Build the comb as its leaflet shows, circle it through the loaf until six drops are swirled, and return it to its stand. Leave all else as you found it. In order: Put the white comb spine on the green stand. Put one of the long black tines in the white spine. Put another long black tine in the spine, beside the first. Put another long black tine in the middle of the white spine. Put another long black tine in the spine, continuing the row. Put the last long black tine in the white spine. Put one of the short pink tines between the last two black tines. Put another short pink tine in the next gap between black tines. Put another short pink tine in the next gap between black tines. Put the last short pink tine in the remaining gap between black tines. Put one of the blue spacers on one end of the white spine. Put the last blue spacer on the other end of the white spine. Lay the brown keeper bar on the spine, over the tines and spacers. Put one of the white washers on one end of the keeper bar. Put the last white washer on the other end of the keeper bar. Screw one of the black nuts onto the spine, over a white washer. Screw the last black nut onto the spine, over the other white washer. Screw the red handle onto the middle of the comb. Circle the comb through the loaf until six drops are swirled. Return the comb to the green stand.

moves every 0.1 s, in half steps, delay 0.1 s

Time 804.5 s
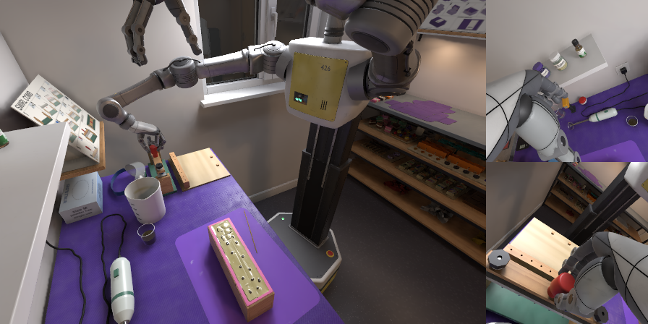C535 R400630460500600500598500519024t515530634i526571635m507569634r489546560e437562505 L460520373500600500575500566104t509510633i525388635m506387635r489387631e557503357

R503502506500614500500t500515495e502514591
R503502506498614499500t500515496
R503502506497614501500t500516496m499495499e513512620
R503500506497614501500t500516496i499492498
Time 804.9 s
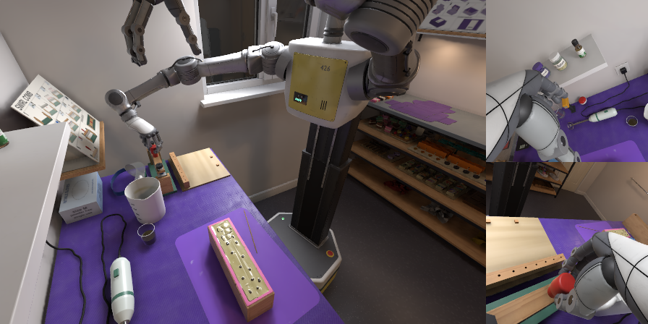C535 R400630460499600501579501439024t515530634i525570635m507568634r489546560e439563528 L460520373500600500575500566104t509510633i525388635m506387635r489387631e557504357

R503500506497614501500t500516496m500495499
R504502505496614500500t500515496i499491498
R504502505496610500500t500514496
R505502503497604501500t500515496
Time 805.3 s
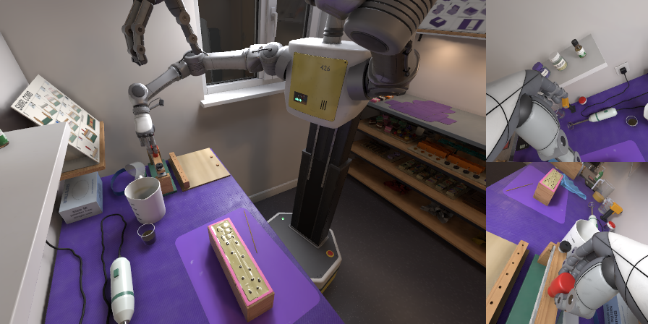C535 R400630460500600501507501400023t515530634i526571635m507569635r489546560e445557551 L460520373500600500575500566104t509510633i525388635m506387635r489387631e557504357

R505500503497584501500t500515496e509442526 Le494502503
R506500501497544501500t500515496
Rt500514496
Rt500515496
